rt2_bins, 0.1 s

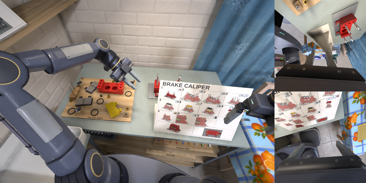R 281 -300 1132, 0 0 -100, -10 -100 0, 110. L 445 103 1070, -9 -72 -69, 92 -33 23, 36. Base. Head 12 50. Camera 47 15 1501, 62 13 -77, 20 -98 0

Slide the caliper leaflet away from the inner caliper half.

0 128 128 128 128 128 128 0 130 121 129 120 145 139 171 128 128 128 128 128
